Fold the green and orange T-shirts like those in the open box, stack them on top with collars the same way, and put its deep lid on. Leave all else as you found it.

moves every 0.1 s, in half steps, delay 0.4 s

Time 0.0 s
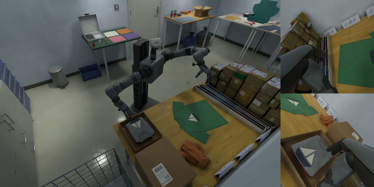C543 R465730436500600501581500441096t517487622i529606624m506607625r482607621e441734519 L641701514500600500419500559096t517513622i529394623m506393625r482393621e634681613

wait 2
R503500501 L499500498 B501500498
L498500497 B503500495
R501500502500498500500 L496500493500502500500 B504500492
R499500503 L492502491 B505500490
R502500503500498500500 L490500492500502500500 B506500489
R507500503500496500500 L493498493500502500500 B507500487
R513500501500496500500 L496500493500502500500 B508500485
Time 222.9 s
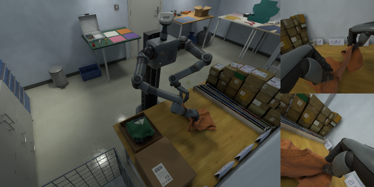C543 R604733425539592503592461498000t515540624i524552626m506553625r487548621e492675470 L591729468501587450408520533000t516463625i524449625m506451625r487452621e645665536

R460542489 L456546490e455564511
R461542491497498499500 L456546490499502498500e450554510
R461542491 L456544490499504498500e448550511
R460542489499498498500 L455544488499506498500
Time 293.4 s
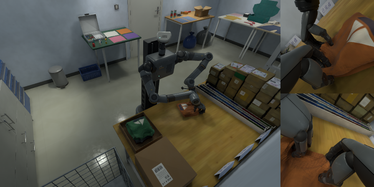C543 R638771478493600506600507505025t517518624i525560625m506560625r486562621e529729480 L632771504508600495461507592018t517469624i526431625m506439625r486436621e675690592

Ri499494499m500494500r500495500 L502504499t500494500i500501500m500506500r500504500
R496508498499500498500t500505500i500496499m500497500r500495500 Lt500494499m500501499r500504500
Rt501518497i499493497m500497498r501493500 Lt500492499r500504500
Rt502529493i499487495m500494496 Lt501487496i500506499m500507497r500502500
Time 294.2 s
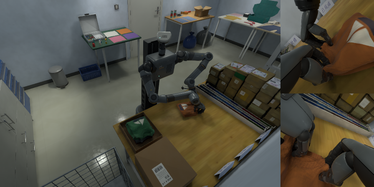C543 R638771478494600505600506505008t517524624i523547624m506549624r487550621e528730480 L632771504507600496461506592008t517462624i525432625m506443625r487446621e675690592

Rt504530489
Rt504532489m500492496
hold
hold
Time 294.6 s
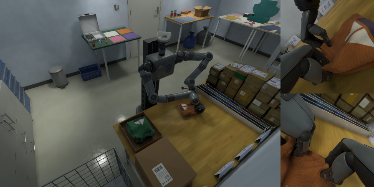C543 R638771478494600505600505505003t516527623i523547624m506547624r487547621e528730480 L632771504507600496461506592003t517459623i525436624m506444626r487446621e675690592

R498502497 L500498500
R498492497 L500490500
R497480495500502500500 L499480498503500501500
R494468494 L495468496504502502500m500514493
R489464493499502498500 L493464493504502502500
R487464491500504500500 L492464491506502501500
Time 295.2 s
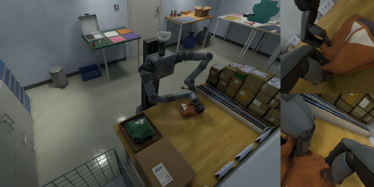C543 R638771478494600505600506505002t516529624i524548624m506547624r487547621e528730480 L632770504507600497461506592002t517459623i525436624m506443626r487446621e675689592

R488466489500504500500 L491466489506504501500e500470488
R486466490500504500500 L493466488506504501500e496474486
R485466488500504500500t504531488 L490466488506504501500e497482488
R485468488500504500500 L488468489503504501500e498482489
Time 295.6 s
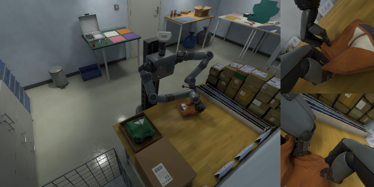C543 R637765477495600505600505504002t517529624i524548624m506547624r487547621e526728478 L632765503506600499462503592002t517459623i525436624m506443626r487446621e675686592

R485468488500504500500 L488468489503504501500
R484468486500504500500 L488470489503504501500
R484472486 L490472488503504501500
R486476490500502500500 L490476488
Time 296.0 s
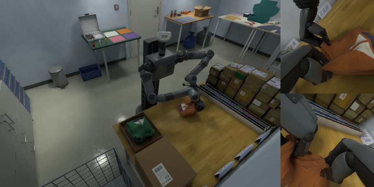C543 R634757474495600505600505500002t516529624i524548624m506547624r487547621e524726476 L630757501505600503464499593002t517459623i525436624m506443626r487446621e675681590

R490482492 L492482491501502502500
R492490495501502502500 L494488494
R496494498
hold
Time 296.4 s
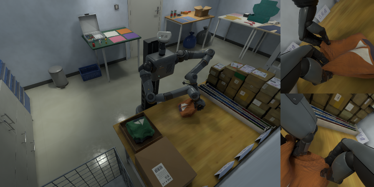C543 R630751471495600505600505498002t516529624i524548624m506547624r487547621e522724474 L627750498504600504467497594002t517459623i525436624m506443626r487446621e674677587

hold
hold
hold
hold
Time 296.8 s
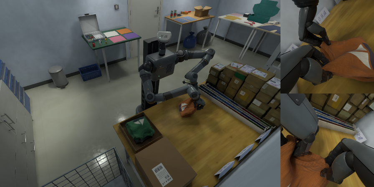C543 R629748470495600506600505496002t516529624i524548624m506547624r487547621e521723474 L626748497504600505468497595002t517459623i525436624m506443626r487446621e674676586

hold
hold
hold
hold
hold
hold
hold
hold
hold
hold
hold
hold
hold
hold
hold
hold
hold
hold
hold
hold
hold
hold
R500500500
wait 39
R495488496500502500500 L495488496500502500500
R489474490500504500500 L492474491500504500500
R482460483500504500500 L486460485501506502500
R476452480500506500500 L483450480501506502500
R473448476500506500500 L481448477500506500500
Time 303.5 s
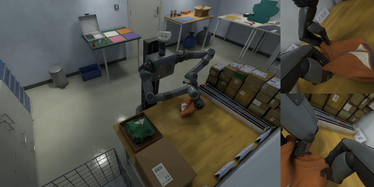C543 R629748470495600506600505496002t516529624i524548624m506547624r487547621e521723474 L626748497504600505468496595002t517459623i525436624m506443626r487446621e674676586

R472448475498506501500 L480448475500506500500
R474450474498508501500 L480450475498506501500e490472480
R474452474500508500500 L480452475499506503500
R471454473500506500500 L479452473499508503500
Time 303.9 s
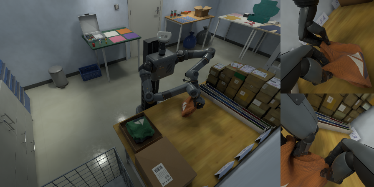C543 R625739466495600506600505492002t516529624i524548624m506547624r487547621e519720472 L623738493503600505472496596002t517459623i525436624m506443626r487446621e673673584

R469454472500508500500 L478454472498508501500
R468454471500510500500 L479456471498510501500
R468456468500510500500 L476456470498510501500
R468458468501510502500 L477456467498510501500
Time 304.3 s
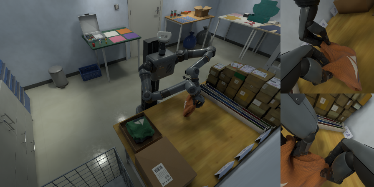C543 R619728460496600506599505487002t516529624i524548624m506547624r487547621e515716469 L618728487502600504477496597002t517459623i525436624m506444626r487446621e671667579

R465458467501510502500 L477458467498510501500
R464460466500510500500 L476460465497512502500
R463462464498510501500 L476462465497512502500
R464464466500510500500 L473464465498510504500e482486471
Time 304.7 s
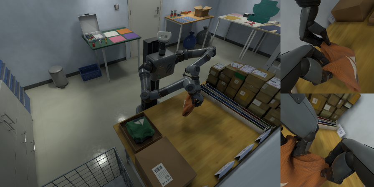C543 R612718453497600506598505480002t516529624i524548624m506547625r487547621e512712468 L613718480502600503484497599002t517459623i525436624m506444626r487446621e669664574

R463468464500510500500 L472468463499510503500e481486469
R461472463500512500500 L474472462498512501500e480490468
R461474463500512500500 L473474460497512499500
R459478462499512503500 L470476460498512501500
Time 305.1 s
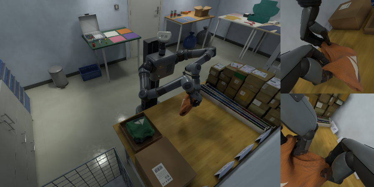C543 R604709445497600506596505472002t516529624i524548624m506548625r487547621e508708466 L608709472501600501493499600002t517459623i525436624m506444626r487446621e666661568

R458478460499514503500 L470478460498512501500
R457480461500514500500 L471480457500512500500
R457482461500512500500 L471482457500514500500
R458486463500512500500 L470486460500512500500
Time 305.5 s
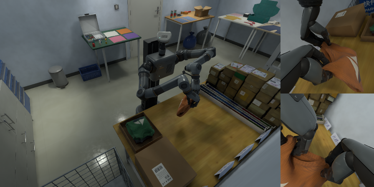C543 R596703437497600507593505464002t516529623i524548624m506548625r487547621e504705466 L602703464500600500502500600002t518458623i525436624m506444626r487446621e662659560

R465490467500510500500 L474490467500510500500
R473492476498508501500 L481492474498508501500
R483494485498506501500 L487494482498504501500
R491496494
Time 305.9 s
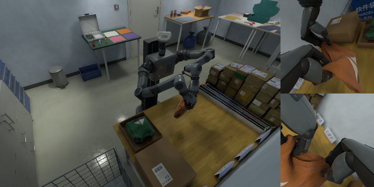C543 R587699428498600507589505455002t516529623i524548624m506548625r487547621e499702465 L596699454500600501512499599002t518458623i525436624m506444626r487446621e656659551

L499498498
R500500500
L501500502500502500500
hold
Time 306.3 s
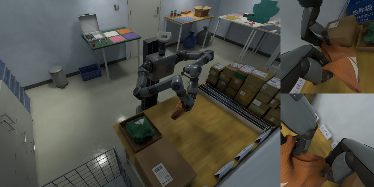C543 R582698423498600507586505450002t515529623i524548624m506548625r487547621e496701466 L592698449500600500516500599002t518458623i525436624m506444626r487446621e651659546

hold
hold
hold
hold
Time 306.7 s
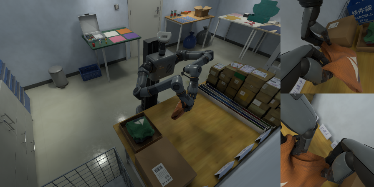C543 R582698423498600507586505450002t515529623i524548624m506548625r487547621e496701466 L592698449500600500517500599002t518458623i525436624m506444626r487446621e651659545

B500500498
B500500491
B500500479
L497500499 B500500465
R494500499 L494500499 B500500453
B500500444
R496498500 L496498500 B500500436
B500500430
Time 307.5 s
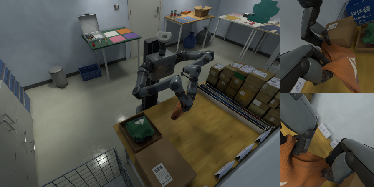C543 R578698422498600507585505448002t515529623i524548624m506548625r487547621e493701467 L589698448499600500519500598002t518458623i525436624m506444626r487446621e650659543

R498498501 B500500426
L498500501 B500500424
R498500501 L498500501 B500500424
B500500427
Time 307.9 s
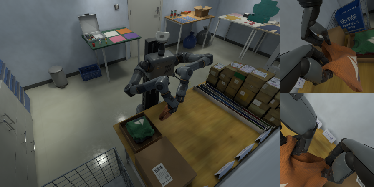C543 R551698419499600507575505435002t515529623i524548624m506548625r487547621e475701477 L565698442500600500535500594002t518458623i525436624m506444626r487446621e642659526

B500500432
B500500440
B500500449
Li499513496 B500500460
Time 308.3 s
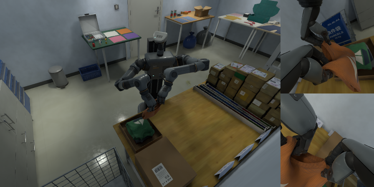C543 R513698422501600507559505419002t515530623i524548624m506548625r487547621e452701495 L532698441500600500555500583001t518458623i525436624m506444626r487446621e626659505

R504498500 L504500500 B500500471
B500500484
R505500497 L506498499
R503500498
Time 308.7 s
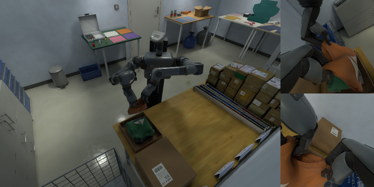C543 R483698431502600507542505410002t514530623i524548624m506548625r487547621e437701514 L506698446500600500570500571001t519458623i525436624m506444626r487446621e610659491

hold
hold
hold
hold
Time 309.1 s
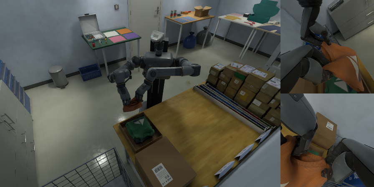C543 R474698434503600506537505407002t514530623i524548624m506548625r487547621e434701521 L498698448500600500574500567001t519458623i525436624m506444626r487446621e605659488

hold
hold
hold
hold
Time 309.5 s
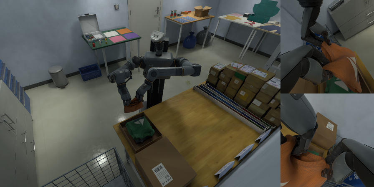C543 R475698434503600507537505407002t514530623i524548624m506548625r487547621e434701520 L499698448500600500574500567001t519458623i525436624m506444626r487446621e605659488

hold
hold
hold
hold
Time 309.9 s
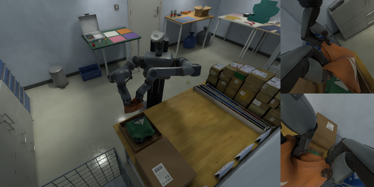C543 R475698434503600507537505407002t514530623i524548624m506548625r487547621e434701520 L499698448500600500574500567001t519458623i525436624m506444626r487446621e605659488

hold
hold
hold
hold
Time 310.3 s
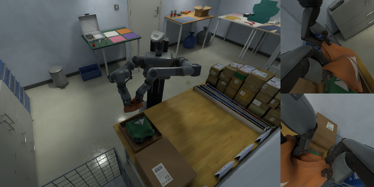C543 R475698434503600507537505407002t514530623i524548624m506548625r487547621e434701520 L499698448500600500574500567001t519458623i525436624m506444626r487446621e605659488

hold
hold
hold
R502504492500498500500 L500506496500498500500
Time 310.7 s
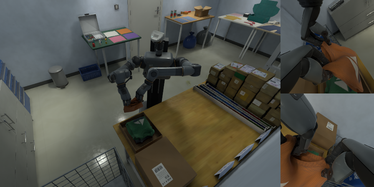C543 R475698434503600507537505407002t514530623i524548624m506548625r487547621e434701520 L499698448500600500574500567001t519458623i525436624m506444626r487446621e605659488

R504512483500496500500 L500512488500496500500
R505520473500492500500 L500520481500492500500
R505526466500490500500 L500528477500490500500
R505530466500490500500 L501532478500490500500
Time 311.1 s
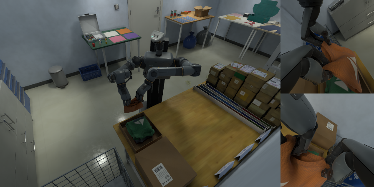C543 R475698434503600507537505407002t514530623i524548624m506548625r487547621e434701520 L499698448500600500574500567001t519458623i525436624m506444626r487446621e605659488

R508532471500490500500 L502532480500490500500
R508532476500490500500 L503534482500490500500
R508534479500492500500 L502534485500490500500
R507538481500494500500 L504538488500492500500
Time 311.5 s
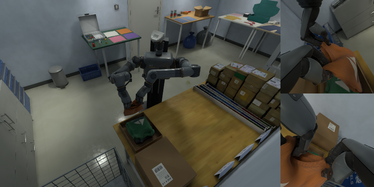C543 R476702429502600507542505409002t514530623i524548624m506548625r487547621e437701518 L498702444500600500570500571001t519458623i525436624m506444626r487446621e604661487

R507540484 L507540489
R506540487497498499500 L507540489498498501500e505514497
R508538486497498499500 L507538489e503510498
R511532484500500500500 L511532484
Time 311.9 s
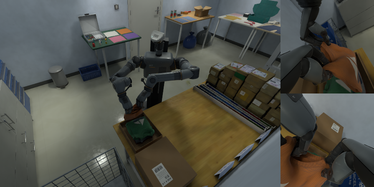C543 R478709423502600508549506413002t514530623i524548624m506548625r487547621e440703515 L499709440500600501565500576001t519458623i525436624m506444626r487446621e603665486

R515526479500502500500 L516526476500502500500
R521520473500504500500 L523522469500504500500
R524518471500506500500 L526520467500504500500
R521518470 L526518467500504500500
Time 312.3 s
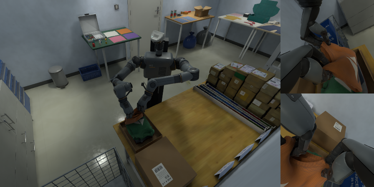C543 R479718420502600507551505414002t514530623i524548624m506548625r487547621e442706515 L500718438500600500563500578001t519458623i525436624m506444626r487446621e603668485

R521520473498504501500 L526520470500504500500
R520522476500506500500 L522522472500506500500
R517526478500506500500 L522526475499506498500
R516530480500506500500 L520530476497504499500
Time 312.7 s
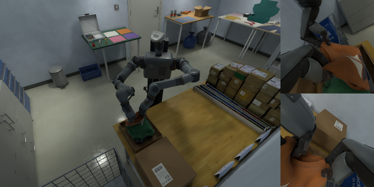C543 R483723414502600507548505412002t514530623i524548624m506548625r487547621e446707511 L505723431500600500564500576001t519458623i525436624m506444626r487446621e606671485

R516532480 L520532476497504499500
R514532482498504501500 L519532478498506501500
R514534484498506501500 L519534481498506501500
R513536487500506500500 L517536482497506499500
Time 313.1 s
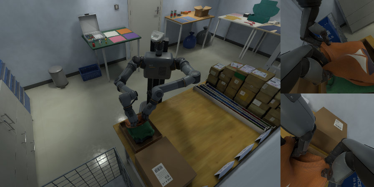C543 R488728409503600507545505411002t514530623i524548624m506548625r487547621e451707508 L510729425500600500567500574001t519458623i525436624m506444626r487446621e608674484

R511536488500506500500 L514536484e499512498
R511538488498504501500 L510538486497504499500e503512501
R508538490496504500500 L511538488e502518499
R509536492 L512536490498504501500e504518500
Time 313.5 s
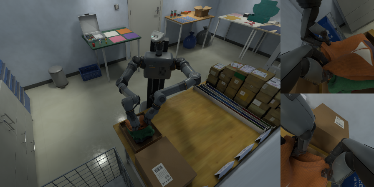C543 R491736405502600507542505409002t514530623i524548624m506548625r487547621e455709506 L514736420500600498570502571001t519458623i525436624m506444626r487446621e610679484

R507530493498502501500 L509530492
R502524496498502501500 L506526494
R502518499498502501500 L502518496499502498500
R502510499
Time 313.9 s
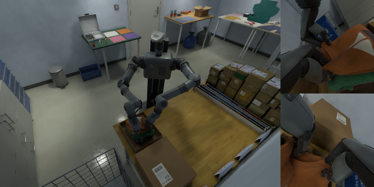C543 R494744402502600506538504408002t514530623i524548624m506548625r487547621e458712506 L517744417500600496572502569001t519458623i525436624m506444626r487446621e610682484

hold
hold
hold
hold
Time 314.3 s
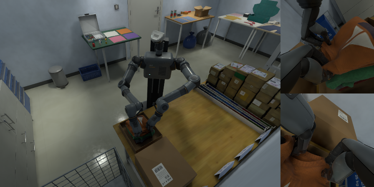C543 R495750401502600504537503407002t514530623i524548624m506548625r487547621e459714506 L518750415500600496574503568001t519458623i525436624m506444626r487446621e610685484

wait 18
R498502501t505527490i499486493m500492495r500502500 L501504502t501478489i499511496m500512494r500499500
R498506501t504516496i500498498m500503498r499508501 L501508502t500493496i500504499m500501497r499493501
R498508501t503500500i501514501m500515500r498518501 L500508500t498513500i500495500m500490499r499486500
R500508500t502493501i502519501m500518500r498519500 L500508500t498521501i501492501m500485499r499484500
R502504499t502490501i502516500m500516500r499514500 L501504502t498522501i501491501m500486499
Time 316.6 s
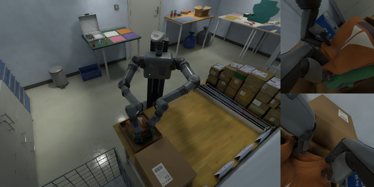C543 R495750401502600504537503407002t514530623i524548624m506548625r487547621e460714506 L518750415500600495574503567001t519458623i525436624m506444626r487446621e610685484

R503498498t501491500i501511499m500509500r499506499 L502498503t499513501r499494500
R502494496t500494500i500504500m500503500 L505494504t500504500i500499500m500497500
R501494497t500497500i500501500 L505494504
R502496499t500501500i500499500 L504496502t500499500
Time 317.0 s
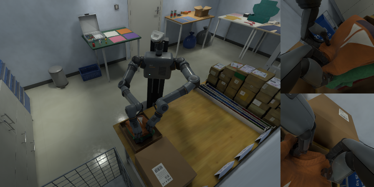C543 R495752401502600504537503407015t517530623i525561625m506562625r486563622e460715507 L518752415500600495574503567019t517468623i525431624m506435625r486433621e610686484

R502494496t500503500 L507496503t500499500
R501490487 L519494507
R500486481 L530492514
R499482484 L530488514
